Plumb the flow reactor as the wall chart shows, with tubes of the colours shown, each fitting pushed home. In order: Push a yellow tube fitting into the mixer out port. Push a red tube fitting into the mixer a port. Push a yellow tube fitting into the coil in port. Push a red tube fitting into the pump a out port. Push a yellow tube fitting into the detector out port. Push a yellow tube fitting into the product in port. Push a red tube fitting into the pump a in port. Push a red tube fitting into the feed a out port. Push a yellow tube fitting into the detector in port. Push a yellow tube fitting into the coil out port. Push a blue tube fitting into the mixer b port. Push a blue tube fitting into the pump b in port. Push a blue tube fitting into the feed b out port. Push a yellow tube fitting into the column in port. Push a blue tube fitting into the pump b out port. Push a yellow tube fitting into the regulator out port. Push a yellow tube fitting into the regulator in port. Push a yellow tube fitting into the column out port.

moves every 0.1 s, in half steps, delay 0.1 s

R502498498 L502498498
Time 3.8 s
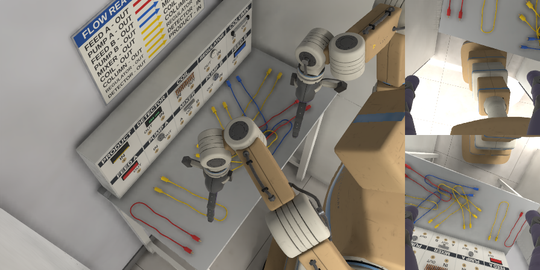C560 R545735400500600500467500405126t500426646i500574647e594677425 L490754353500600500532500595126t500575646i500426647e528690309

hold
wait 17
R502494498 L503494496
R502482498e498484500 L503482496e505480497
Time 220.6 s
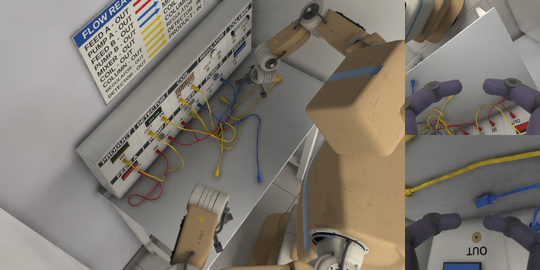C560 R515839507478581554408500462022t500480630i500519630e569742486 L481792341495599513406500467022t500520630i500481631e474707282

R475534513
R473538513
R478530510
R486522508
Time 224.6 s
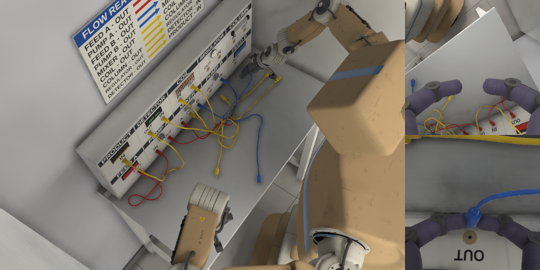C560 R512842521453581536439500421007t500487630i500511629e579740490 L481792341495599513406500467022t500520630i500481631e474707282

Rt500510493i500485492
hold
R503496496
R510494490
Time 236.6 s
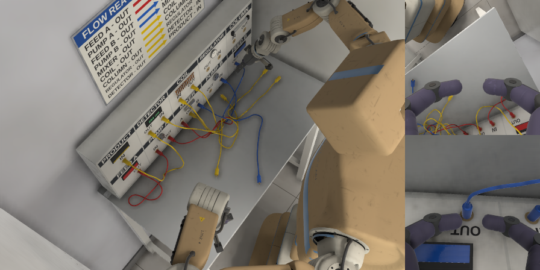C560 R510833518458586531440500420022t500481630i500519631e580733492 L481792341495599513406500467022t500520630i500481631e474707282

R492490396497520495500
R484500395497520495500e440510482
R477508400497520495500e422514472
R463518419497520495500e412520462
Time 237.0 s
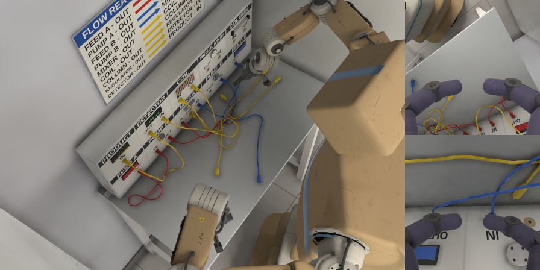C560 R507832497465587534429500429022t500480630i500519631e570734489 L481792341495599513406500466022t500520630i500481631e474707282

R451528439494518497500
R449532468496514497500
R459526490498510498500
R478514500
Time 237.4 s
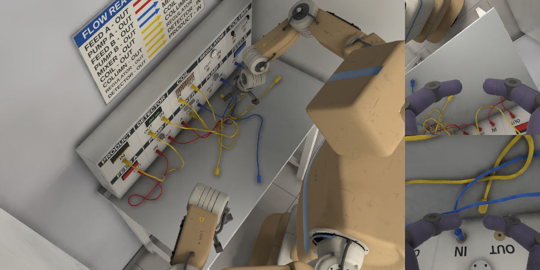C560 R499837487471589536422500437022t500480630i500519631e558739482 L481792341495599513406500467022t500520630i500481631e474707282

hold
hold
hold
hold
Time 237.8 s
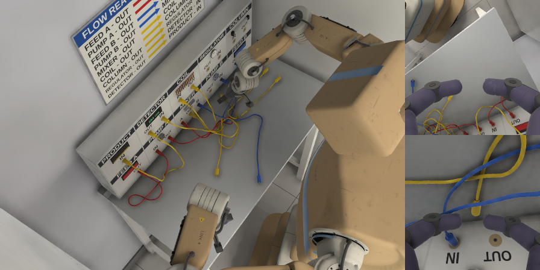C560 R496839487472589536421500439022t500480630i500519631e555741479 L481792341495599513406500467022t500520630i500481631e474707282

hold
R487518512t500503500i500497499
R475538522t500505499i500493497
R478542520t500503500i500497499
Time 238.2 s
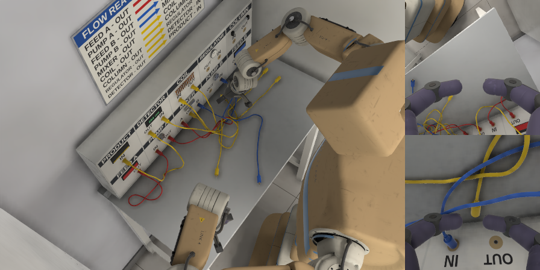C560 R493844490473589536421500439017t500483630i500517630e553743477 L481792341495599513406500466022t500520630i500481631e474707282

R488532510t500499501i500500501
R501516504t500498501
R511504504i500502501
R513498507t500499500
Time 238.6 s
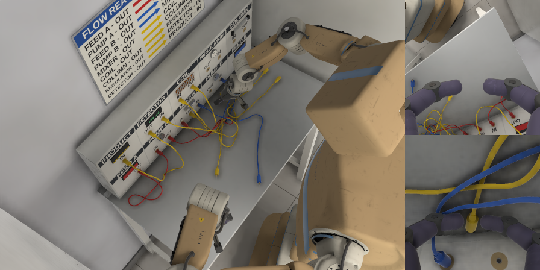C560 R492848492473589536421500439017t500483630i500516631e551747474 L481792340495599513406500467022t500520630i500481631e474707282

R511500506
R509502504
R507504504
R504502501
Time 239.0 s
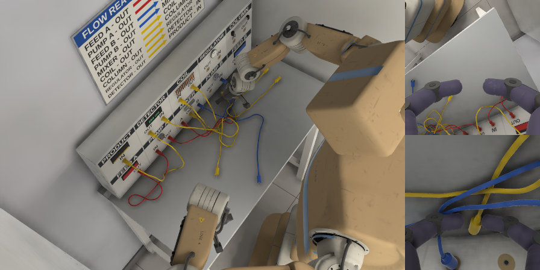C560 R494849493472589536421500439018t500483630i500517631e553747475 L481792340495599513406500467022t500520630i500481631e474707282

R500500498
Rt500498501
hold
hold
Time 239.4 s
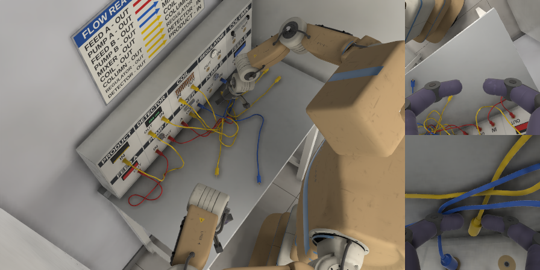C560 R494849493473589536421500439018t500482630i500517631e553747475 L481792340495599513406500467022t500520630i500481631e474707282

R491500506500516502500
R482502511500530502500t500499502
R484500507500524500500
R491500502
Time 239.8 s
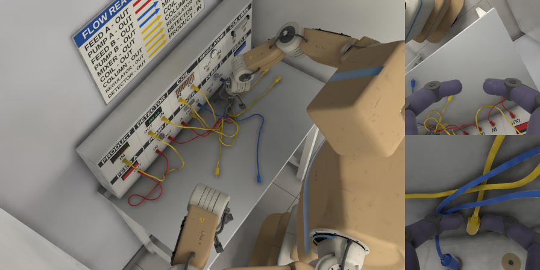C560 R491849494477589539414500449019t500482630i500517630e550749472 L481792340495599513406500467022t500520630i500481631e474707282

hold
R500500500500500502500t500500501
Rt500505500i500495500
hold
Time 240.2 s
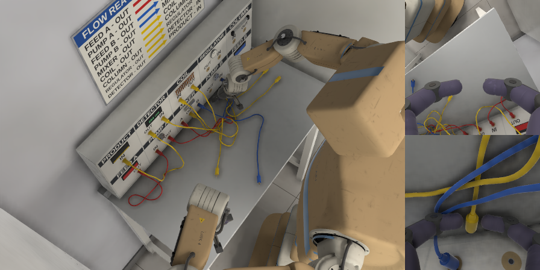C560 R491849495478589540413501451017t500483630i500516631e548750470 L481792340495599513406500467022t500520630i500481631e474707282

Ri500495500
Rt500503500i500495500
Rt500503498i500493497
Rt500512493i500482488
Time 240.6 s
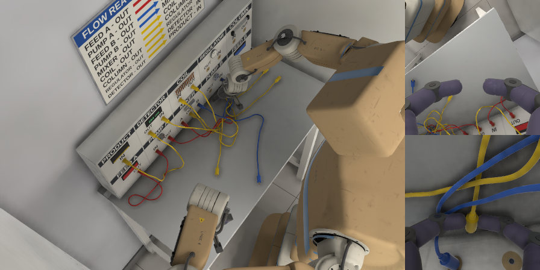C560 R491849495478589540413500451010t500485630i500512631e548750470 L481792340495599513406500467022t500520630i500481631e474707282

Rt500519487i500472478
Rt500521486i500471476
hold
hold
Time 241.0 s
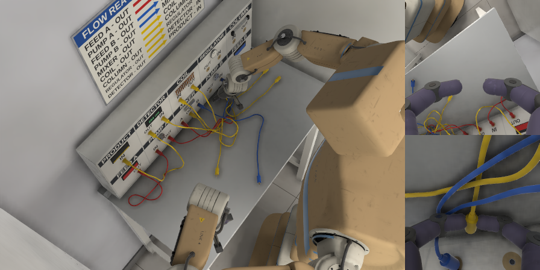C560 R491850495478589540413500451007t500487629i500511630e548750470 L481792340495599513406500467022t500520630i500481631e474707282

Rt500521485i500470476
hold
hold
R503490496
R503478494
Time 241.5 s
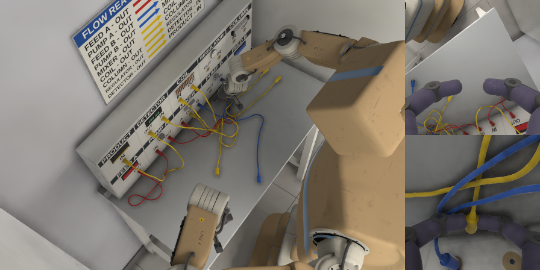C560 R491849495478589540413500451007t500487630i500511630e548750470 L481792340495599513406500467022t500520630i500481631e474707282

R507462495500498500500t500520486i500471477
R513444496500494498500t500517489i500474482e505460525
R524424505504486493500t500513492i500479487
R536410515509480487500t500512492i500480487
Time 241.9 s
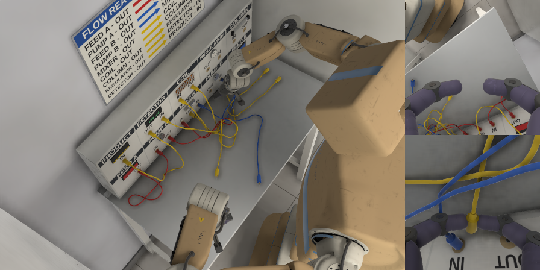C560 R492841494477589539414501448007t500488630i500511631e550745474 L481792341495599513406500467022t500520630i500481631e474707282

R549410532511476486500t500514490i500477484
R558416548511474486500t500516488i500475481
R564424559511474486500t500518487i500472479
R563430563511474486500t500520485i500470476
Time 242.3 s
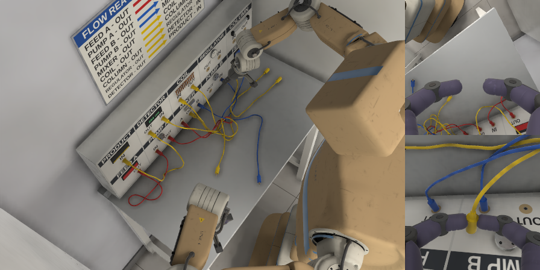C560 R502824502478588542425513435007t500488630i500511631e559732484 L481792341495599513406500467022t500520630i500481631e474707282

R554434568511474488500t500521484i500469474
R541438569510476490500t500520485i500470476
R525452558510484492500t500516488i500474481
R510468541505492495500t500513491i500479486e509482506
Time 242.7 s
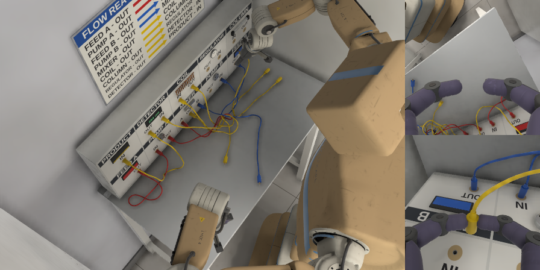C560 R512812516478587545439523424007t500488630i500511631e574724491 L481792341495599513406500467022t500520630i500481631e474707282

R502482521t500510494i500483490
R499490506
R502496498502500500500
hold
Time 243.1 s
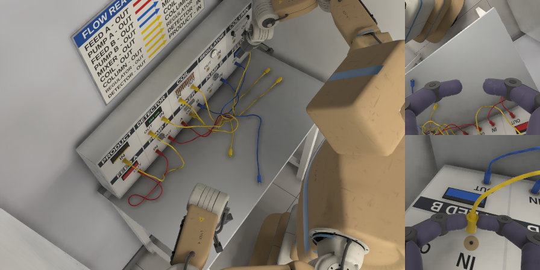C560 R512809521478586545441525423007t500487631i500511631e576721492 L481792341495599513406500466022t500520630i500481631e474707282

R503496496
hold
hold
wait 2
R491490502494496491500
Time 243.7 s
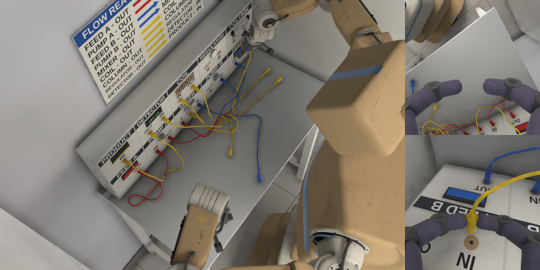C560 R513809521478586546441526423007t500487631i500511631e576721492 L481792341495599513406500467022t500520630i500481631e474707282

R482484507487494483500
R478484506488496487500t500512492i500482489
R485490505t500511493i500483490
R488494508
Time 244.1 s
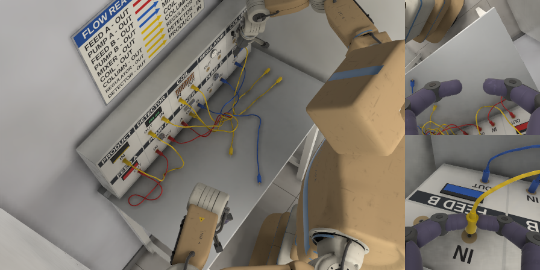C560 R509807522484590539445525420007t500487631i500511631e570720490 L481792341495599513406500467022t500520630i500481631e474707282

R488494508
R491494504502500500500
Rt500513491i500480487
Rt500515490i500478485
